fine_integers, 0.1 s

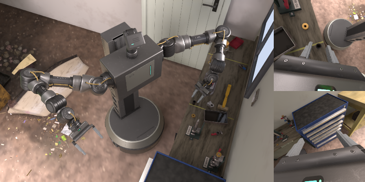R 352 -467 334, 83 20 -52, 20 -98 -6, 110. L 369 308 71, 1 -51 -86, -100 -2 0, 46. Base. Camera 891 -504 1560, -46 29 -84, 57 82 -4
35235,-46690,33364,-26134,-2222,-14478,11000,36913,30765,7077,19398,-19030,5353,4619,0,0,0

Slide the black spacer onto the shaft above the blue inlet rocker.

35241,-46691,33371,-26137,-2223,-14474,11000,36902,30737,6742,19413,-19029,5346,4619,10,0,-2
